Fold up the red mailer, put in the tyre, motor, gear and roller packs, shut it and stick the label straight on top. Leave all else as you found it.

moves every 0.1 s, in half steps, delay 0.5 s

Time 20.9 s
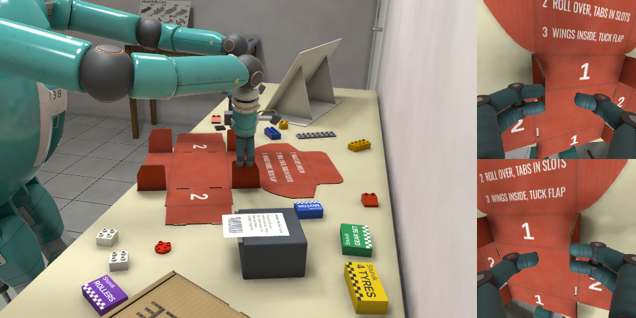C524 R503608494498594534506534406036t500469629i512523628m488522628e445546430 L500609536502594466506466406037t500531630i512477629m488477629e433551591

R499536506502500502500m500503500 L501534492
R498530502 L500532498
R500522500500500500500 L500522500
R500508500 L500508500
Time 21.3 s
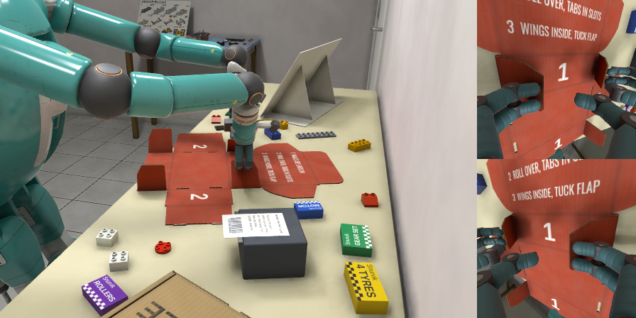C524 R502613502497583556505556417042t500469629i512529631m488529632e442554430 L500613528504582443506443418043t500531630i512471631m488471631e430558591

R498466498494500499500m500501499 L498468500504500500500
R495424492486500499500e514446475 L495428507512500501500
R490416483476500498500 L488416523522500500500
R481440474468500499500m500499500 L476436545528500501500i500501500
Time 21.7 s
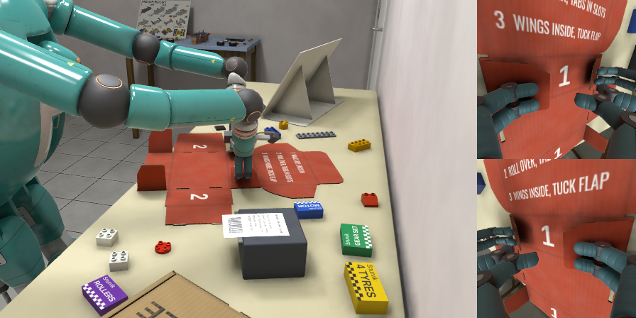C524 R502618503496582557505557418043t500469629i512529631m488530632e441557432 L500619527504582443506443418043t500531630i512470631m488471631e430561588

R472468479464500498500 L466466564528500501500
R467486487464500498500 L457490578524500502500
R461500492464500499500m500499500 L452508583520500502500
R459506496462500500500 L452512583520500500500
